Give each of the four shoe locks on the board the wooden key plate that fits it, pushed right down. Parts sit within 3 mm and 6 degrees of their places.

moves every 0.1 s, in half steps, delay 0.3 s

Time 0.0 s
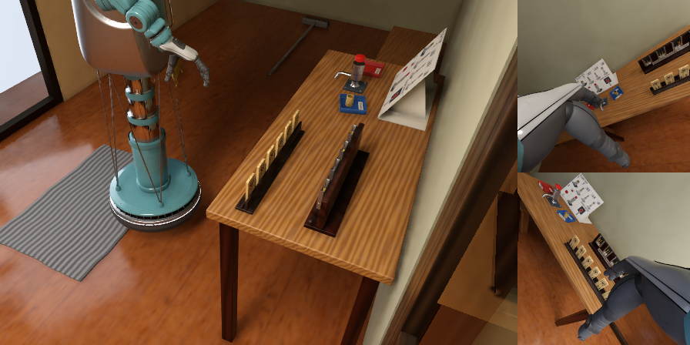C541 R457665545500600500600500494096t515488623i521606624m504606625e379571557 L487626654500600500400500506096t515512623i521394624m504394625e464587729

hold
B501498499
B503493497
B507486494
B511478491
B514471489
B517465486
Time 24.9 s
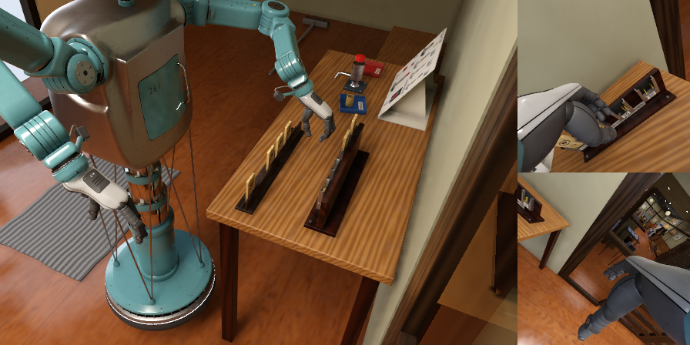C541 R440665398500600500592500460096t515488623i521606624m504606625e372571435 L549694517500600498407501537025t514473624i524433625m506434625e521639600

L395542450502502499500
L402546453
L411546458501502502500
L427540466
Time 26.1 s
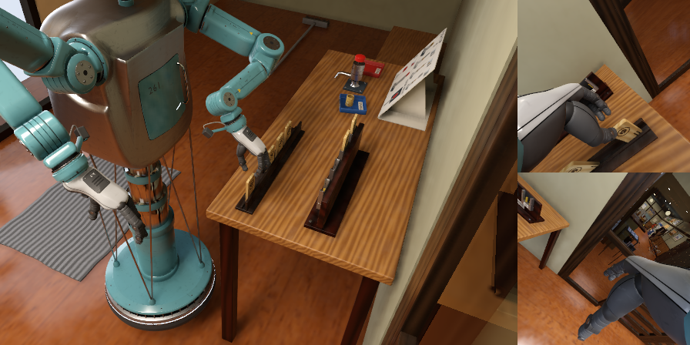C541 R440665398500600500592500460096t515488623i521606624m504606625e372571435 L507712498500600500408500540025t515473624i524433625m506434625e516655574

L500514500t500497500i500504500m500504500
L500528500i500504500
L500538500t500497500i500505500m500504500
L498544501t500497500i500505500m500504500
L498536501i500505500m500504500
L500526500t500497500i500505500m500504500
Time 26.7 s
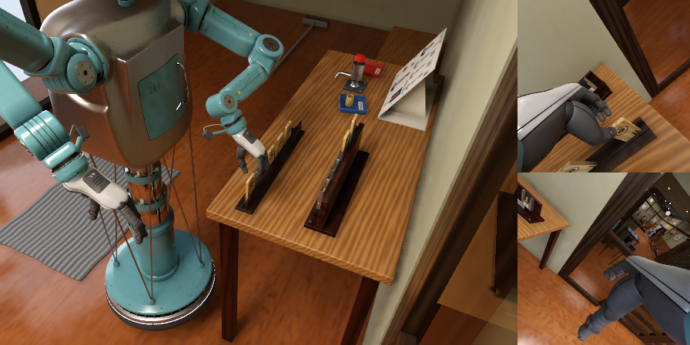C541 R440665398500600500592500460096t515488623i521606624m504606625e372571435 L507717498500600500408500540018t515470624i524437625m506437625e515657574

Lt500497500i500505500m500504500
Li500505500m500504500
Lt500497500i500505500m500504500
Lt500497501i500505500m500504501
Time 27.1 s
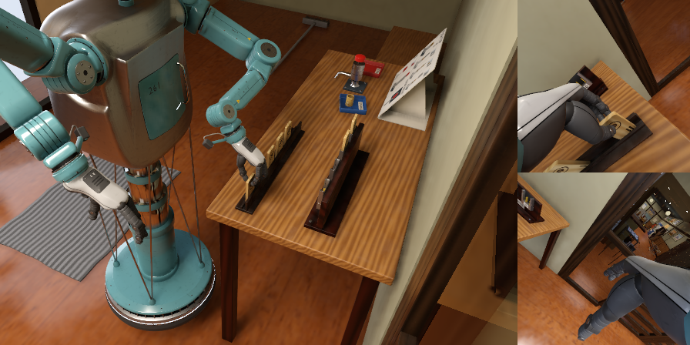C541 R440665398500600500592500460096t515488623i521606624m504606625e372571435 L507722498500600500409500540010t515468624i524443625m506442625e514660574

Lt500501500i500500499m500504500
L501502502t500498499i499502499m500500499
L501502502t500493497i499504498m500501498
L500492500t501488497i499506499m500502498
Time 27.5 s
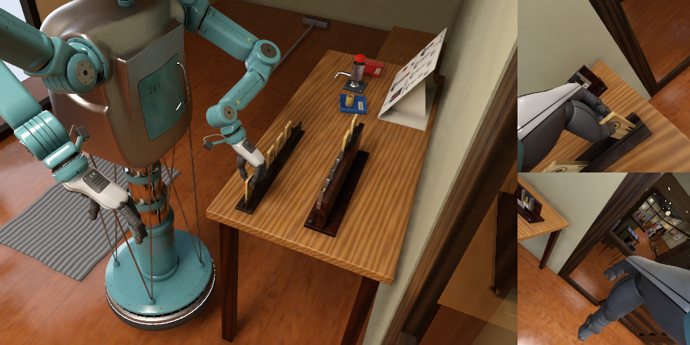C541 R440665398500600500592500460096t515488623i521606624m504606625e372571435 L507722498500600500408500540005t515467625i525447626m506446626e514660574

L500480500t501488497i498506498m500504498e508484497
L500460500t501489497i498506498
L502442499i498507497m500505498
L508424501
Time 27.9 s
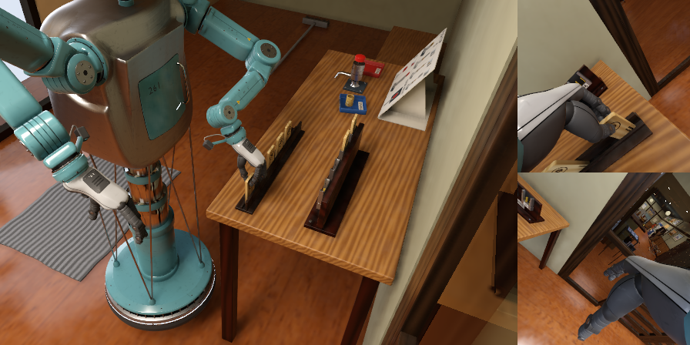C541 R440665398500600500592500460096t515488623i521606624m504606625e372571435 L507721498500600500408500540004t515465624i525447626m506446625e514659574

L518412504e521450507
L538408506
L559412510
L580426514
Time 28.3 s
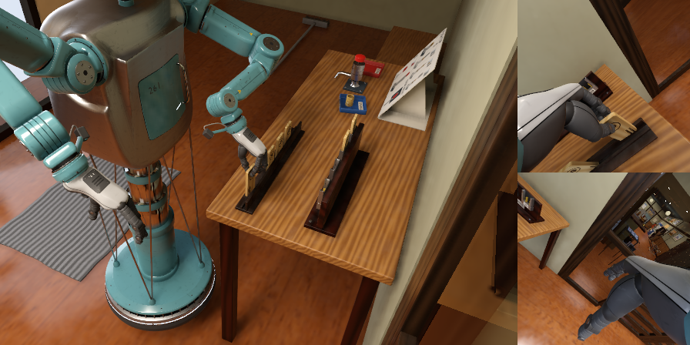C541 R440665398500600500592500460096t515488623i521606624m504606625e372571435 L509706498500600500408500540003t515465624i524448626m507446625e518651575

L598442517
L609464519e510466545
L613482521e507474538
L614494519
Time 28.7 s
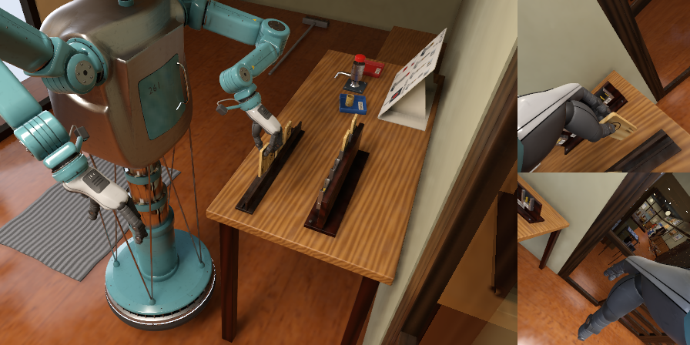C541 R440665398500600500592500460096t515488623i521606624m504606625e372571435 L522691500500600500408500540003t515465624i524448626m507446625e522641582

L613502521500500500500
L611504522
L606504521
L591504515
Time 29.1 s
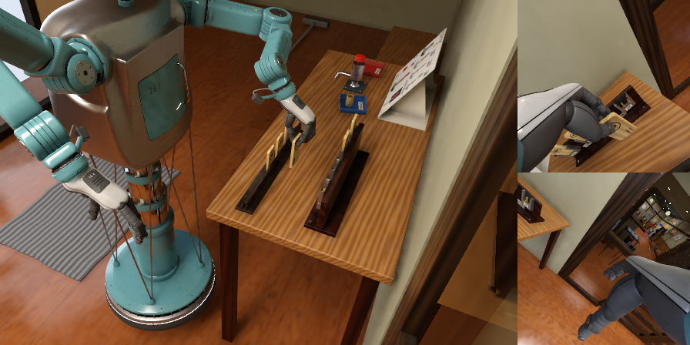C541 R440665398500600500592500460096t515488623i521606624m504606625e372571435 L546687504500600500409500540003t515465624i524448626m507446625e523638589

L571504513
L547504508e501494492
L529502505
L514500502
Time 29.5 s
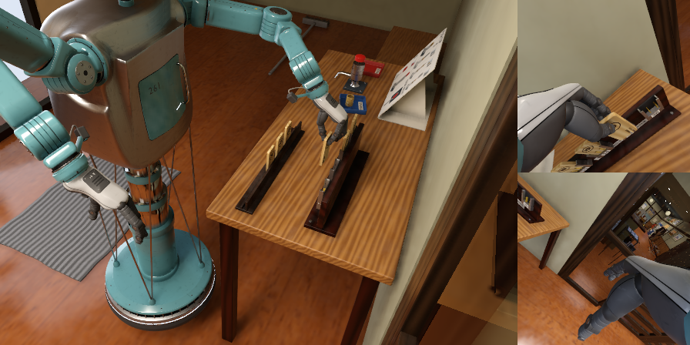C541 R440665398500600500592500460096t515488623i521606624m504606625e372571435 L569688508499600500409499540003t515465624i524448626m507446625e523638588

hold
hold
hold
L502504499499492498500
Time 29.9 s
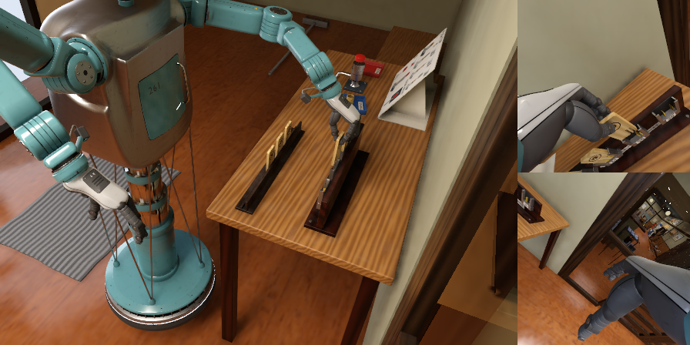C541 R440665398500600500592500460096t515488623i521606624m504606625e372571435 L573689509500600500409500540003t515465624i524448626m507446625e523637587

L503508498499484498500t502489497i498505498
L503510498
L502510499
L500512500
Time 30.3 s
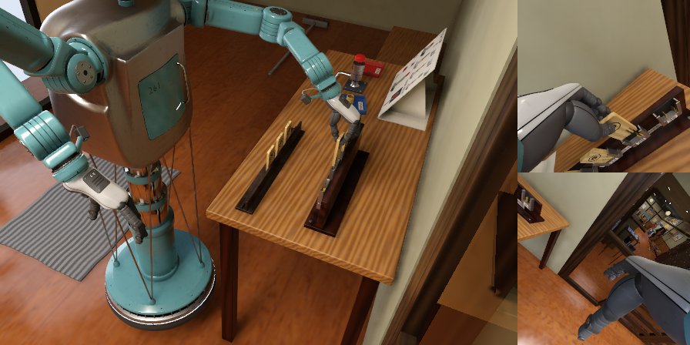C541 R440665398500600500592500460096t515488623i521606624m504606625e372571435 L573689509500600499406501535003t515465624i524447626m507446625e523638586

L498514501
L500514500
L500512500
hold
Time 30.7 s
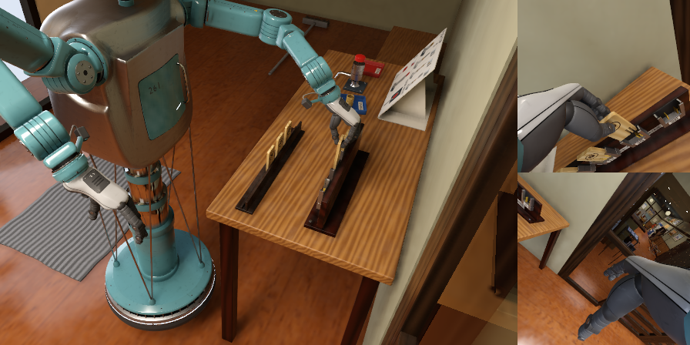C541 R440665398500600500592500460096t515488623i521606624m504606625e372571435 L573692509500600499406501534003t516465624i524447626m507446625e522639586

L500506500500498500500
L500506500
hold
Lt503486495i499508497m499507496
L498508501t504476490i497513495m498512494
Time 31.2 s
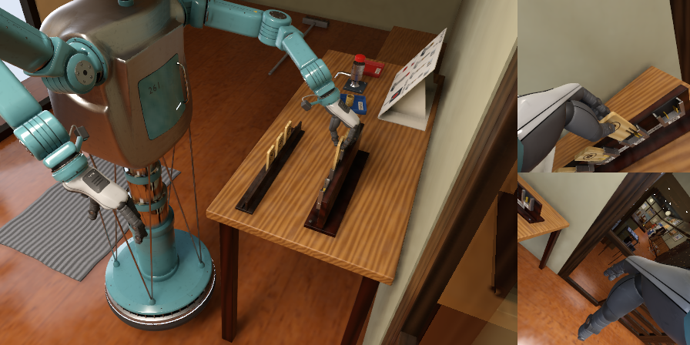C541 R440665398500600500592500460096t515488623i521606624m504606625e372571435 L573693509501600499406501533003t515465624i524447626m507446625e522639586

L500510500t505468484i496517492m498515491
L500510500t505468484
L498514501t506468484i497518492m499516491
L498516501i501519491
L498520501
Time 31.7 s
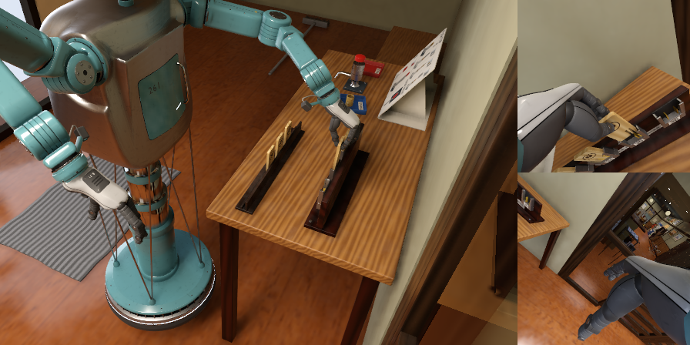C541 R440665398500600500592500460096t515488623i521606624m504606625e372571435 L573693508501600499406501533002t515463624i518447625m507446624e522640585

L500526503
L500534503t503468484i496517492m497516491
L498544504
L498550504t503468485i495518492m497515492
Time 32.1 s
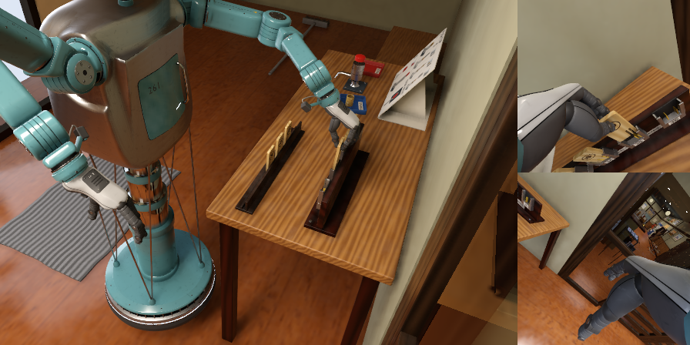C541 R440665398500600500592500460096t515488623i521606624m504606625e372571435 L573694508502600498406502533001t517464624i524448626m508447624e522640585

L498552504
L498552504
L498552504
L498552504
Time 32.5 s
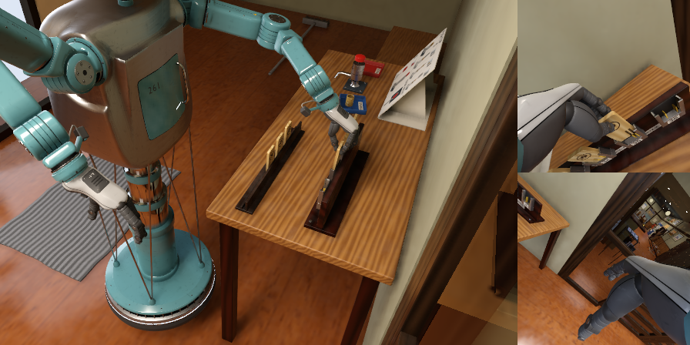C541 R440665398500600500592500460096t515488623i521606624m504606625e372571435 L573698508501600498406502533001t515463623i522447626m508446625e522643585

L500548503
L500530503
L500520503e499500498
hold
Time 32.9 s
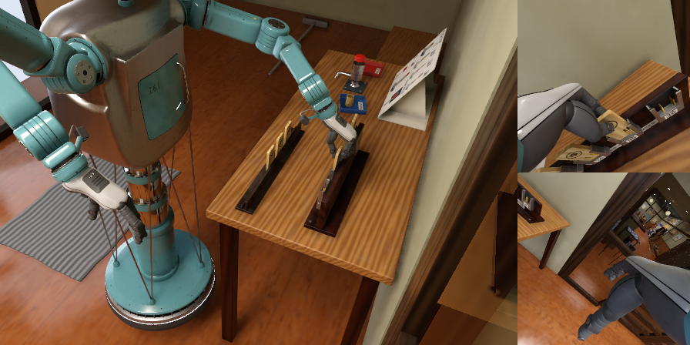C541 R440665398500600500592500460096t515488623i521606624m504606625e372571435 L573706508501600499406501533001t514464624i520448626m509447624e521646584

hold
hold
L500510503t504475490i500514494m497511495
L500504503t501491497i500505498m499504498
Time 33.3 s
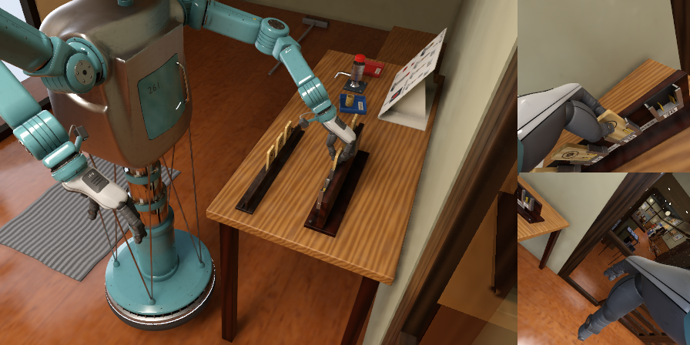C541 R440665398500600500592500460096t515488623i521606624m504606625e372570435 L573707508501600499406502533001t514464624i519448626m509447624e521646584

L500498503t500501500i500499500m500499500
L500488503t500501500
L500466503500504500500t500502500i499498500m500498500
L495446504500510500500t500502500i499498500
L489444509500524500500t500505500i499490501m500494500
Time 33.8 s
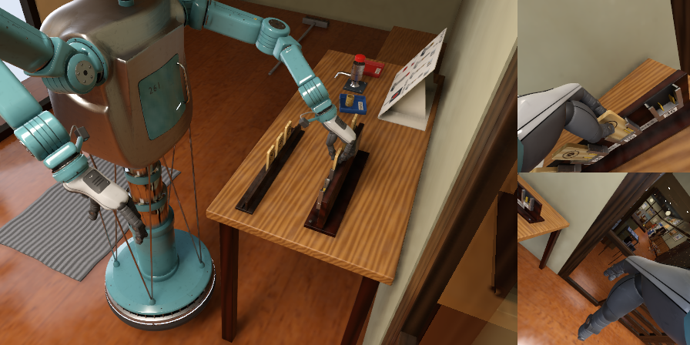C541 R441665398500600500592500460096t515488623i521606624m504606625e372571435 L573706509501600499406501533006t514467624i520447626m509445625e521645584

L484454518500542500500t501508500i501488500m501489500
L475474527501564502500t501506500i501491499m499490500
L470490534501580502500t501502500i503492499m499494500e496484567
L466498537500588500500e494484561
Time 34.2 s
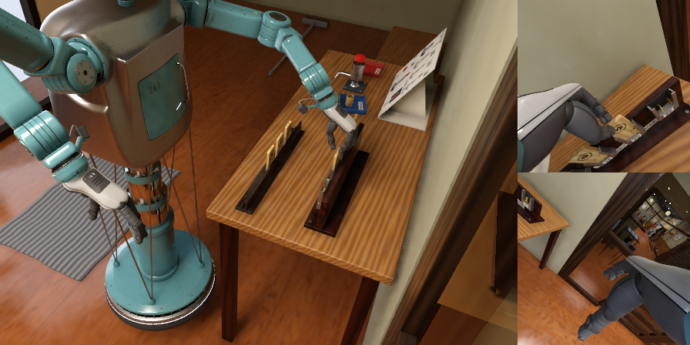C541 R440665398500600500592500460096t515488623i521606624m504606625e372570435 L571695511501600499413501549016t514471624i519441626m509439625e522640591

L463500540498588501500m499500500
L458500543500590503500i502499500
L456502547501592502500
L453504550501598502500
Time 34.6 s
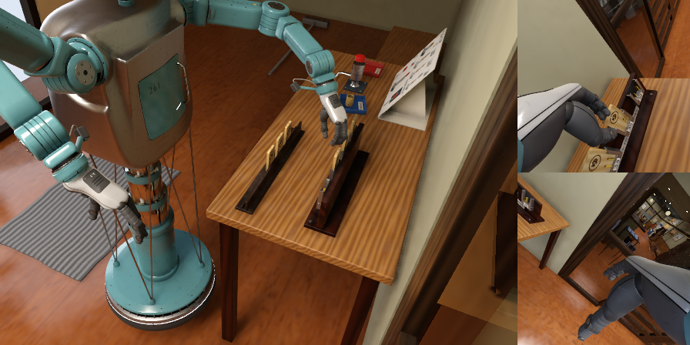C541 R440665398500600500592500460096t515488623i521606624m504606625e372570435 L564694518501600500457501590025t515473624i522433625m507433625e521638604

L448512554501604502500
L446518555500608503500
L445526556501610502500e506510472
L443534557501612502500e508508465
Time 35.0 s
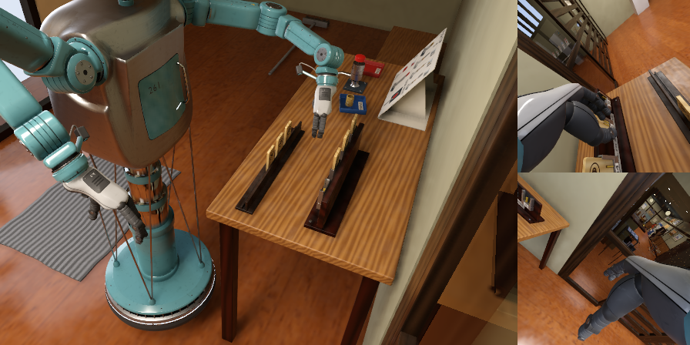C541 R440665398500600500592500460096t515488623i521606624m504606625e372570435 L554694529501600500525500597025t515473624i524433625m507433625e519642607

L445540556502612503500e506504465
L446542555502610503500e505504468
L453542550503606500500e503508472
L458540543503600500500e501510476
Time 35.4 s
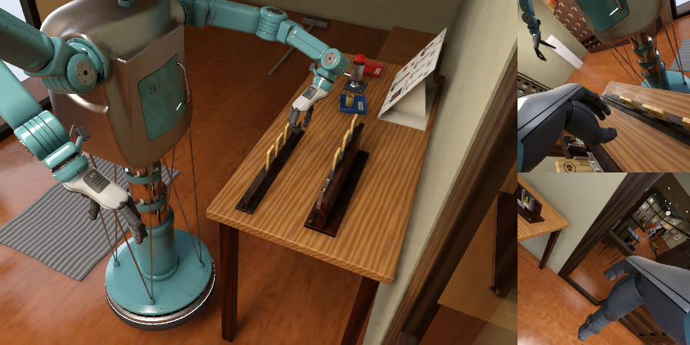C541 R440665398500600500592500460096t515488623i521606624m504606625e372571435 L543701541500600499587500549025t515473624i524433625m507433625e520643602

L466536534503584500500e501510482
L474528525503564500500e500508490
L484520518503542500500e499504496
L491512512501526502500
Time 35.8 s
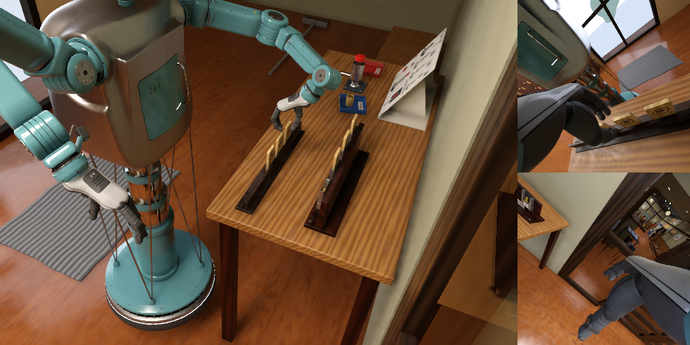C541 R440665398500600500592500460096t515488623i521606624m504606625e372570435 L534709550500600499598500480025t515473624i524433625m507433625e520645598

L497504505500512500500
hold
hold
L500514500
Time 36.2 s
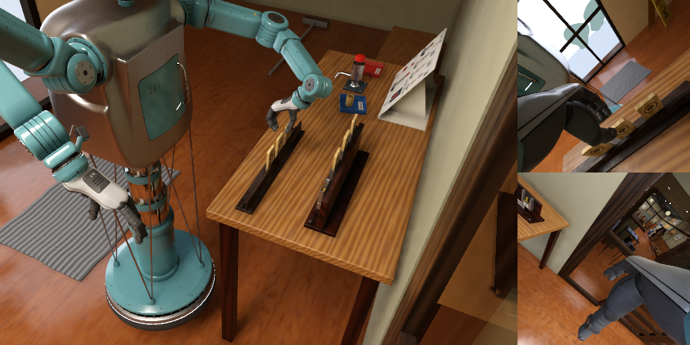C541 R440665398500600500592500460096t515488623i521606624m504606625e372571435 L532712553500600500591500459025t515473624i524433625m507433625e520646597

L499528498t500496500i500504500m499504500
L499540498
L500544500t500496500m500504500
L500536500t500496500i500504500m500504500
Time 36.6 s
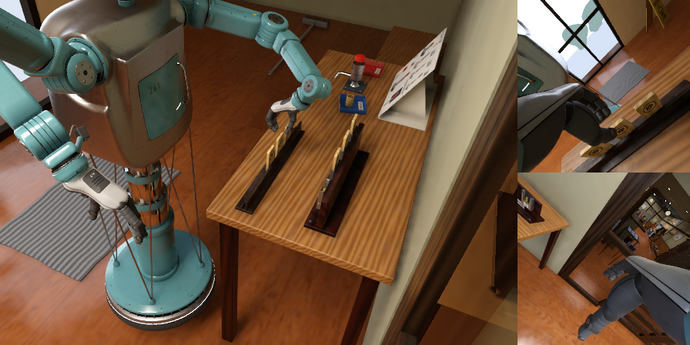C541 R440665398500600500592500460096t515488623i521606624m504606625e372571435 L532716553500600500591500459022t515472624i524435625m506435625e520647597

L500524500i500504500m500504500
L500512500t500497500i500504500m500504500
Lt500496500i500504500m500504500
Li500504500m500504500
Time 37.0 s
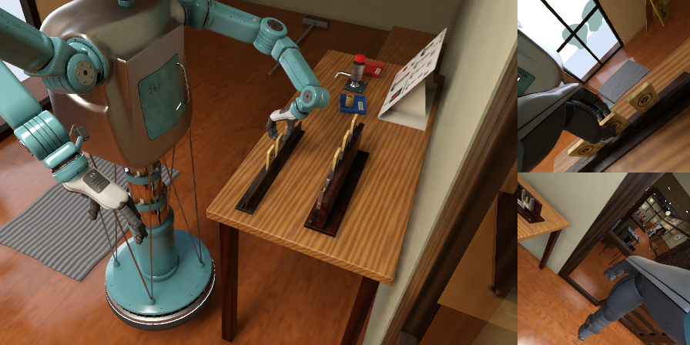C541 R440665398500600500592500460096t515488623i521606624m504606625e372571435 L532722553500600500591500459013t515468624i524439625m506439625e519651595

Lt500496500i500504500m500504500
Lt500496500i500505500m500505500
Lt500499500i500501500m500501500
Lt500495498i499501499m500501499
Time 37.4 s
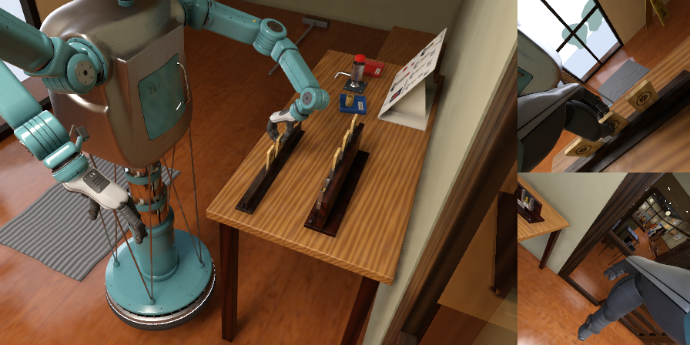C541 R440665398500600500592500460096t515488623i521606624m504606625e372571435 L532722553500600500591500459006t515465624i524443625m506443625e519651595

L500492500t501491497i499502499m500503498
L500480500t501488496i499504498m500504497
L500460500t501490496i499505498m499505497
L502442499500498500500t501490497i499506498m499506498
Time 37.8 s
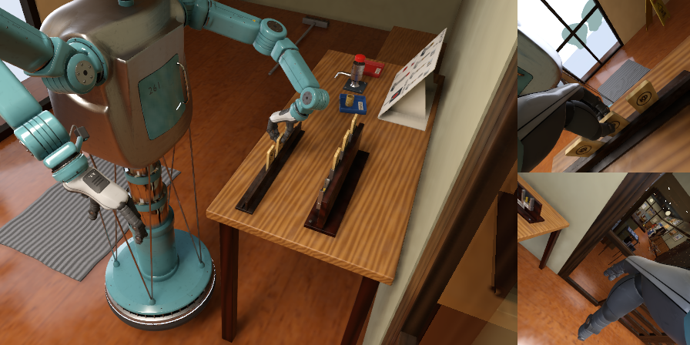C541 R440665398500600500592500460096t515488623i521606624m504606625e372571435 L532722553500600500591500459005t515463624i523444625m507444625e519651595

L503424495500490500500
L506414488500480500500e511450511
L511408476500462500500e514438504
L517412461501442502500
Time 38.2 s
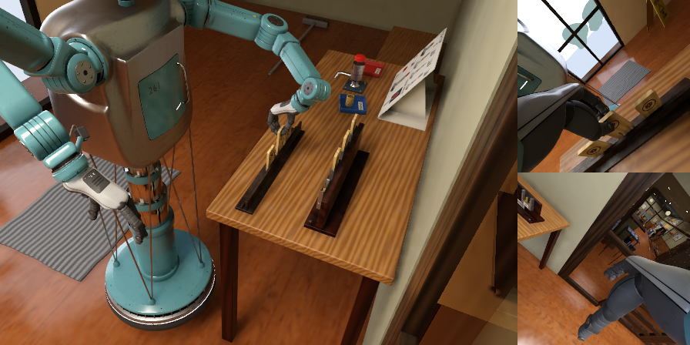C541 R440665398500600500592500460096t515488623i521606624m504606625e372571435 L532710552500600500592500462003t515463624i524444625m506445625e520646598

L525426445500418500500
L531444432500400500500
L537464420500390500500
L540484412498386501500
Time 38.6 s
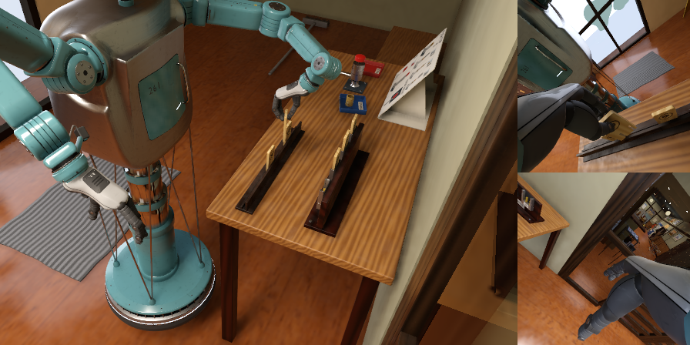C541 R440665398500600500592500460096t515488623i521606624m504606625e372571435 L535692544501600500600499502003t515463624i524444625m506445625e522636598

L541496407497386500500
L544500407499386498500e499494506
L542502408499388498500e503482498
L540504412499392498500
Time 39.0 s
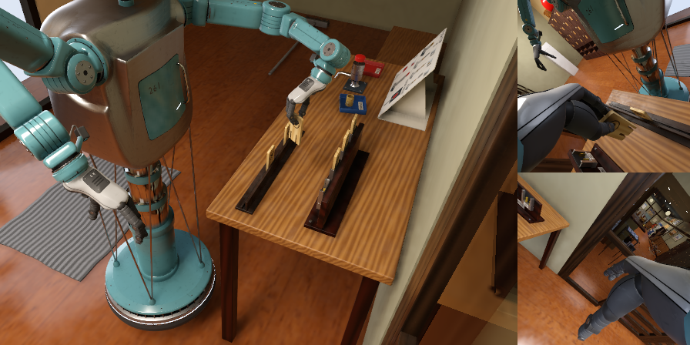C541 R440665398500600500592500460096t515488623i521606624m504606625e372571435 L543687526500600501567500574003t515463624i524444625m506445625e522637599

L537504418498400497500
L533504423498406497500
L531504427498410497500
L530504431500412497500e501500430
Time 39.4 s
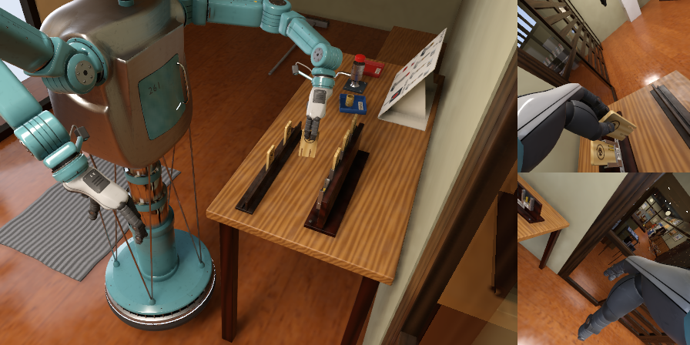C541 R440665398500600500592500460096t515488623i521606624m504606625e372571435 L552687508499600501495499600003t515463624i524444625m506445625e523632596

L529504437500410497500e497512421
L527504443499414496500
L523502451499424496500
L516502465500444497500
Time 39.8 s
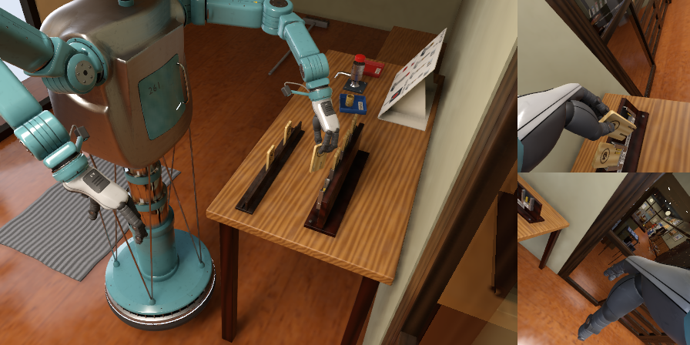C541 R440665398500600500592500460096t515488623i521606624m504606625e372571435 L558688494498600501436498576003t515463624i524444625m506445625e523631582

L510504477500464497500
L506504488502482499500
L502502496502494499500
hold
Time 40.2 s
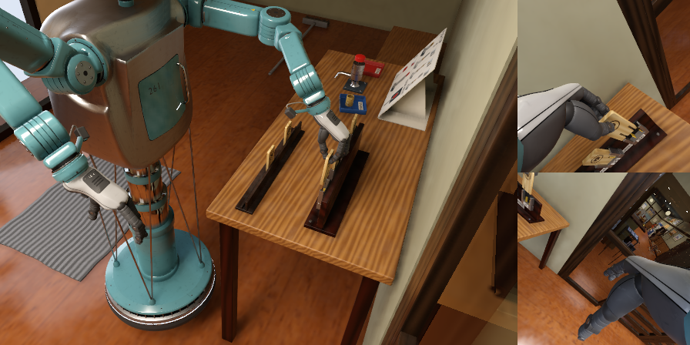C541 R440665398500600500592500460096t515488623i521606624m504606625e372571435 L562688486499600500410500543003t515463624i524444625m506445625e520631567

hold
L500504500500504497500
L499508498501508494500
L499512498501506494500
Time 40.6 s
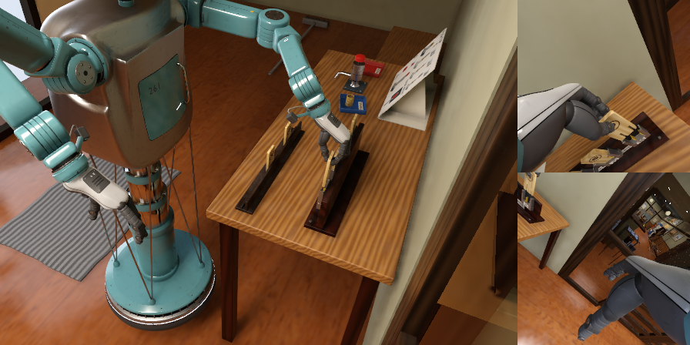C541 R440665398500600500592500460096t515488623i521606624m504606625e372571435 L562688485500600500408500540003t515463624i524444625m506445625e520631566

L500512500
L500512500
L500512500
L500512500
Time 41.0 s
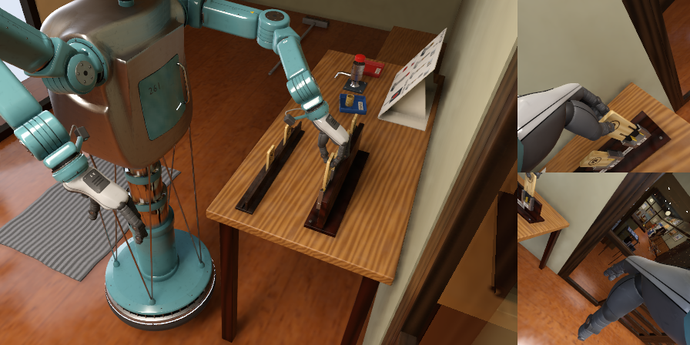C541 R440665398500600500592500460096t515488623i521606624m504606625e372571435 L562691485503600500410502543003t515463624i524444625m506445625e520633566

L500512500
L500508500
hold
hold
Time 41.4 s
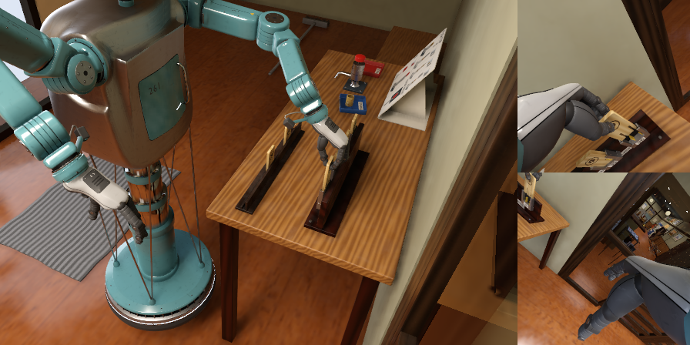C541 R440665398500600500592500460096t515488623i521606624m504606625e372571435 L562693485503600500410503543003t515463624i524444625m506445625e520634566

L500506500t500487495i499506498m500507496
L500508500t502476490i498511495m499512493
L498510501t503468484i497515493m499516490
L498512501i497515493m499515491
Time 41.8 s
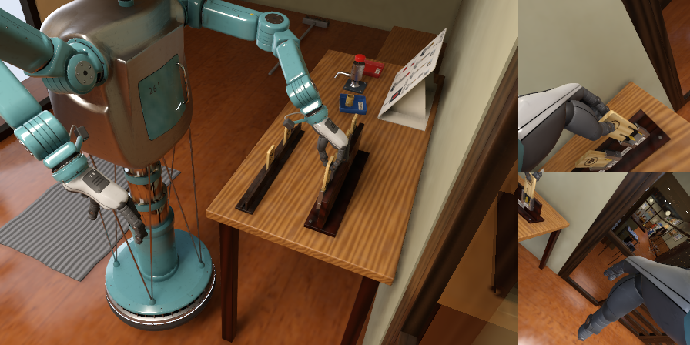C541 R440665398500600500592500460096t515488623i521606624m504606625e372571435 L562693485503600500410503543003t515463624i524445625m506445625e520634566

L498516501m500515491
L501520502
L500526503
L500532503e498508497
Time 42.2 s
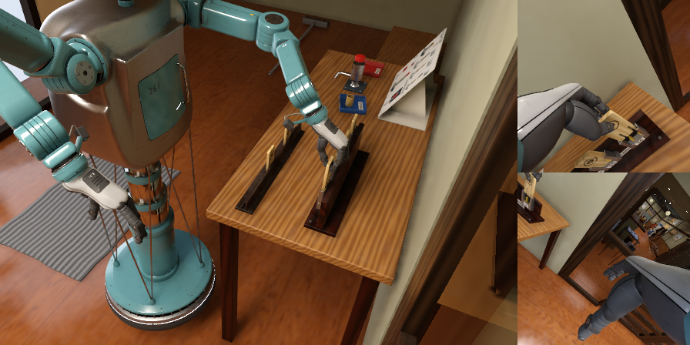C541 R440665398500600500592500460096t515488623i521606624m504606625e372571435 L562693484503600500410503544001t514462624i524445625m501446624e520634566

L500540503
L501546504
L500550503
L500550503i496516493m504515491
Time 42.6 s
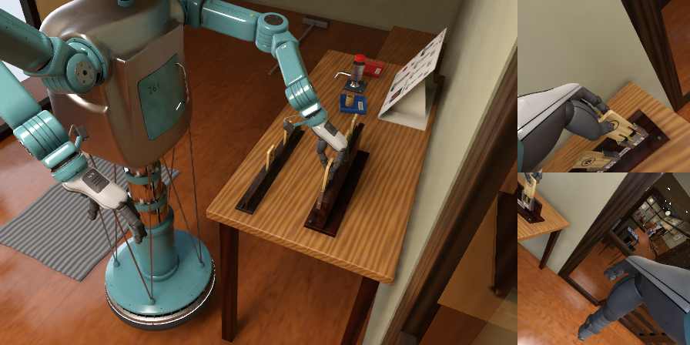C541 R440665398500600500592500460096t515488623i521606624m504606625e372571435 L562696484504600500410503543001t515462624i524445625m501446624e519635565

L498550504
L499548506
L501544504
L500540503
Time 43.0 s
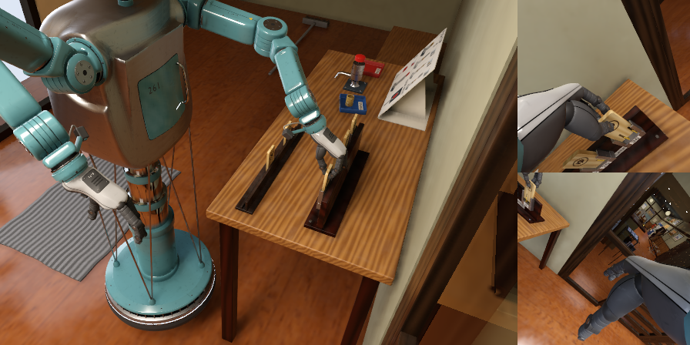C541 R440665398500600500592500460096t515488623i521606624m504606625e372571435 L562702484503600500410503543001t515462624i526446625m502446624e519639564

Lt505468484i494514494m503514493
L498532504
hold
hold
